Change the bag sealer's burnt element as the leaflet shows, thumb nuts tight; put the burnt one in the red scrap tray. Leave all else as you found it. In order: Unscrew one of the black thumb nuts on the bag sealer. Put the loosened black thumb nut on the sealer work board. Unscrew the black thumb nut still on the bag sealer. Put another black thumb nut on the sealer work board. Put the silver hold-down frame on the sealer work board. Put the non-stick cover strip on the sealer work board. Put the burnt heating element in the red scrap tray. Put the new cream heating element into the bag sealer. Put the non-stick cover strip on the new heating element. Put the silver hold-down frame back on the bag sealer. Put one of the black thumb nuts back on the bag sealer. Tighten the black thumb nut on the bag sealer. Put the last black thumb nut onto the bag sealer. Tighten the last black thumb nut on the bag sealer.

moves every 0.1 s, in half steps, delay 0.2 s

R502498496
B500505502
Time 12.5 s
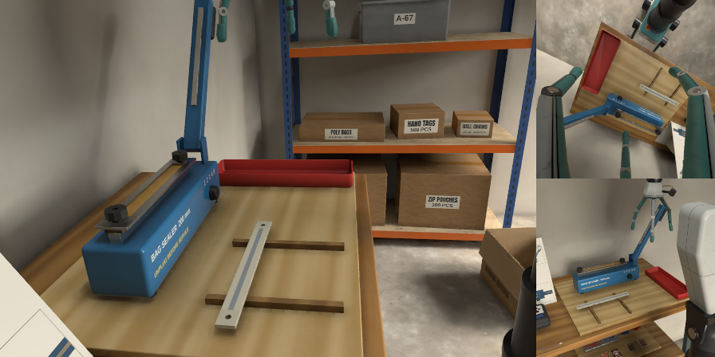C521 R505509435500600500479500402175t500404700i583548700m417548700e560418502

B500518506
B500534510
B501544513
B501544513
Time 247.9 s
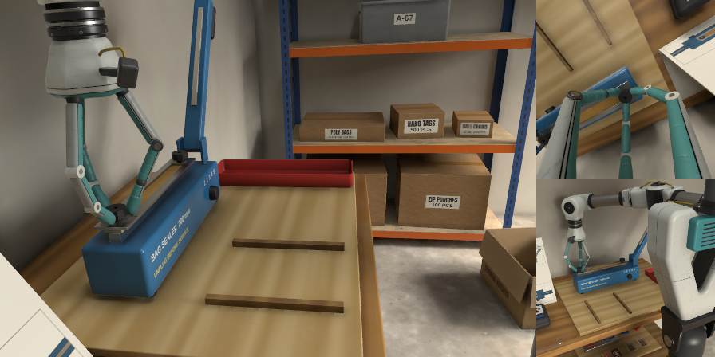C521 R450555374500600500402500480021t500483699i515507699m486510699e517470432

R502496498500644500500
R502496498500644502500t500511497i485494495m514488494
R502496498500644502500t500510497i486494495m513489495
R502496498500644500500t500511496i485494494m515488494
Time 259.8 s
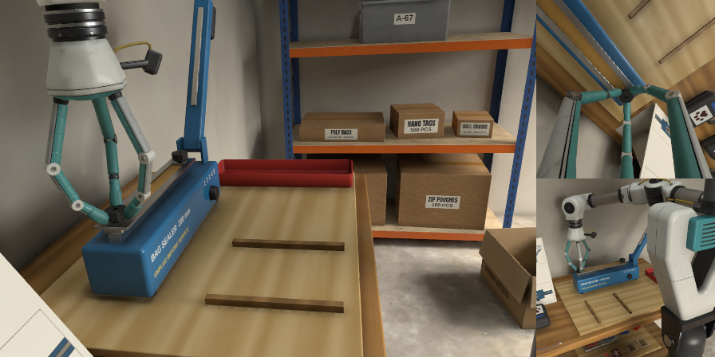C521 R450556374500600500515500401019t500485697i517505698m488511698e517466431

Rt500527489i453490478m534470479
hold
hold
Rt500514495i477492491m518484491
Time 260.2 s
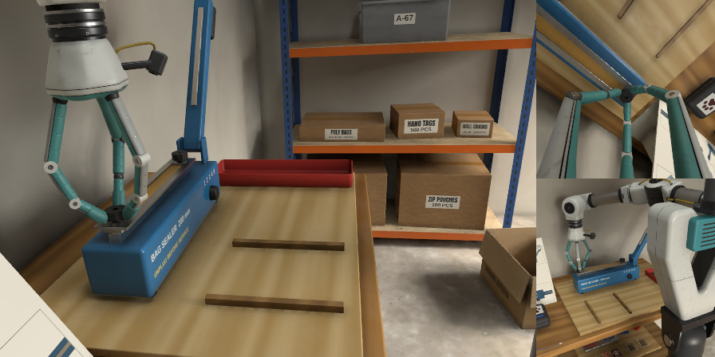C521 R450556374500600500504500400019t500485697i517505698m488511698e517465431

Rt500501500i500499500m501500500
Rt500499500i501501500m499501500
R504496496t500499500i501501500
Rt500499500i501502500m499500500
Rt500499500m498501500
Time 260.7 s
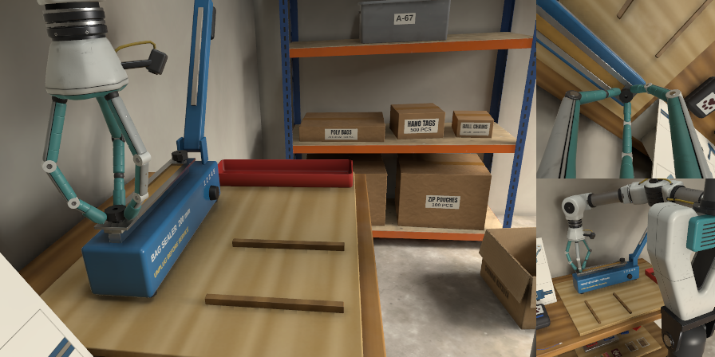C521 R450555374500600500503500400024t500482698i519506699m486512699e517465431

Rt500492500i505505500m491503500
Rt500489501i505506500m491503500
Rt500492501m493501500
Rt500498501i502503501m497500501
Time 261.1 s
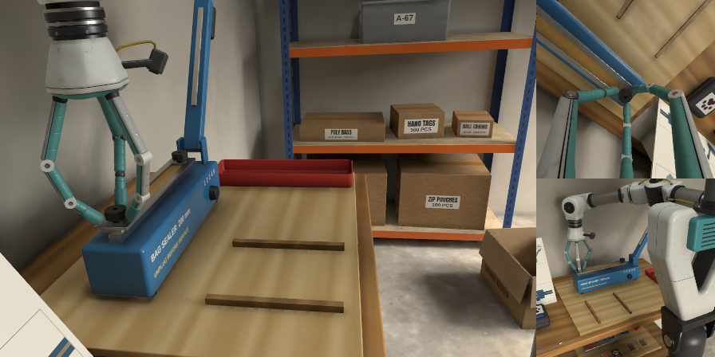C521 R450555374500600500503500400035t500476698i522510699m480514699e517465431

R502488498
R502468498
R508444499
R518426502
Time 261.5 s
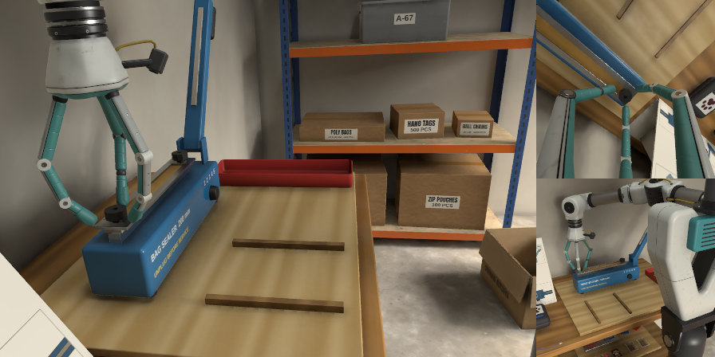C521 R450554374500600500504500400044t500471699i525514700m476515700e517465431

R543428510500496500500
R576438520500490500500
R608456529500486498500
R629468535500484498500
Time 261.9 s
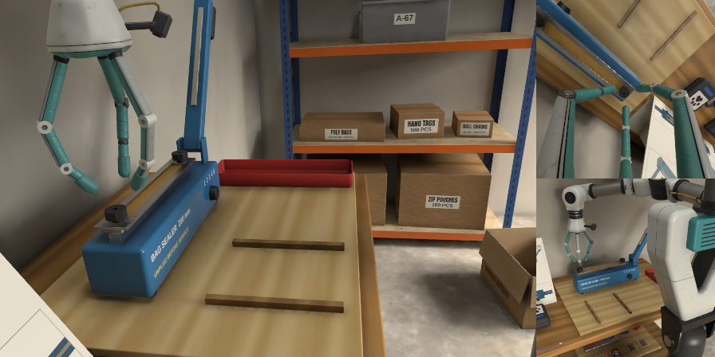C521 R454544375500600500505500400044t500472699i525514700m476515700e517459435

R639476538500482498500e536456604
R643480539500482498500
R641482536500482498500
R633484536500484498500
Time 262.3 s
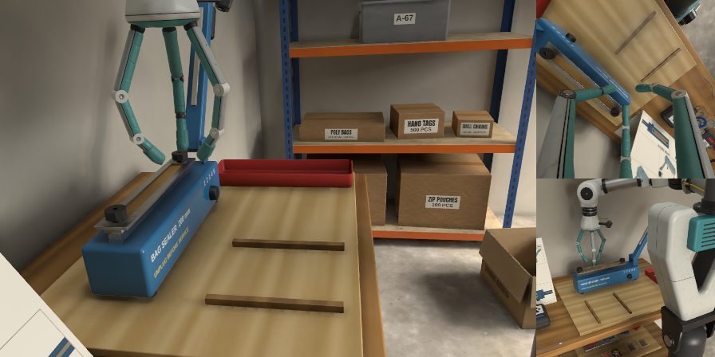C521 R474539381499600500514500401044t500471699i525514700m476515700e522450452

R614486530502486498500
R588488521502488496500
R557492512
hold
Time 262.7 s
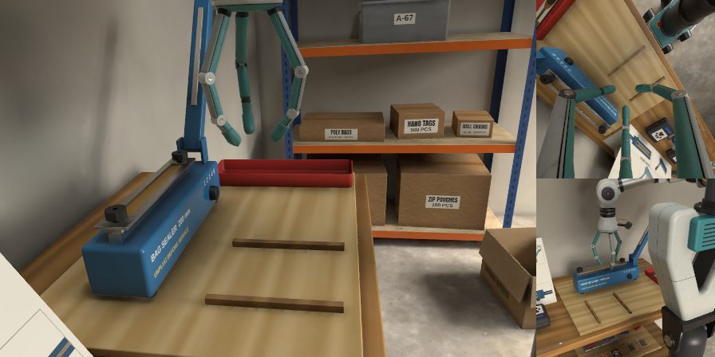C521 R496536387498600500523500403044t500471699i525514700m476515700e529444467

hold
hold
hold
hold
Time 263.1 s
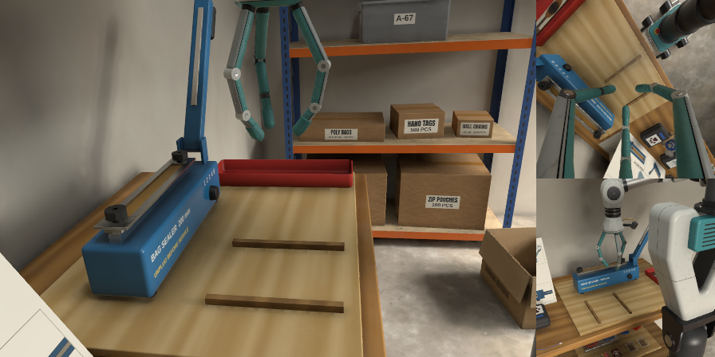C521 R501535389500600501525501403044t500471699i525514700m476515700e530443469

hold
hold
hold
hold
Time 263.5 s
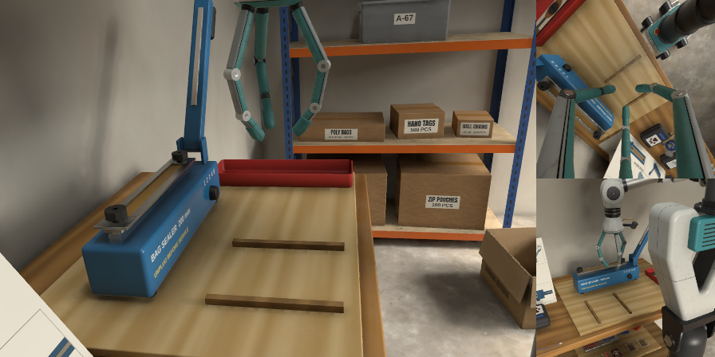C521 R501536389500600501525501403044t500471699i525514700m476515700e530443469

hold
hold
hold
hold
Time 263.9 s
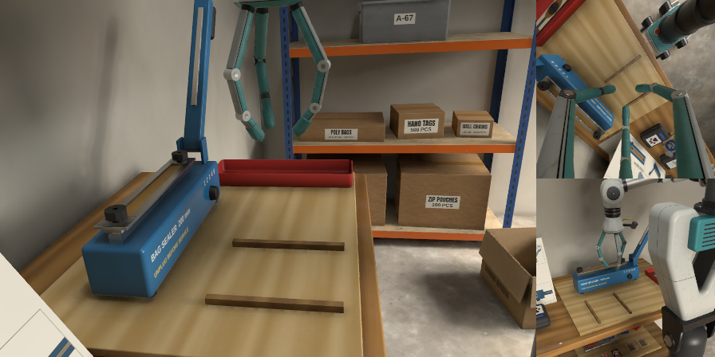C521 R501536389500600501525501403044t500471699i525514700m476515700e530443469

done
